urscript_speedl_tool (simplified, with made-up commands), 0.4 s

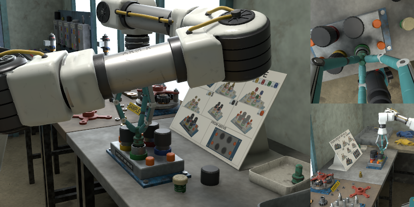R -43 313 955, 0 100 0, -32 0 -95, 10, tips 0 -11 198, 10 6 199, -10 6 199. Camera 433, 0 25 97, 100 0 0

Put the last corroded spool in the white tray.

speedl(in_tool([0.000, 0.001, -0.003, 0.00, 0.00, 0.00]), a=5)
rq_move(235)
set_thumb([0.000, 0.000, 0.000])
set_index([0.000, 0.000, 0.000])
set_middle([0.000, 0.000, 0.000])
